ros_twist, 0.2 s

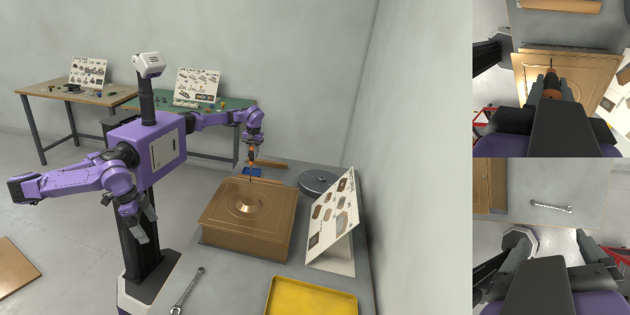R 377 -408 274, 34 16 -93, 42 -91 0, 94. L 445 264 250, 1 0 -100, 100 6 1, 30. Base. Camera 942 -961 941, -38 80 -47, 89 45 3

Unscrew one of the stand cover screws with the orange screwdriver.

right_twist: {linear: {x: 0.000, y: 0.000, z: 0.000}, angular: {x: 0.00, y: 0.00, z: 0.00}}
right_gripper: {position: 0.094}
left_twist: {linear: {x: -0.001, y: 0.001, z: -0.015}, angular: {x: 0.00, y: -0.01, z: 0.61}}
left_gripper: {position: 0.000}
cmd_vel: {linear: {x: 0.000, y: 0.000}, angular: {z: 0.00}}
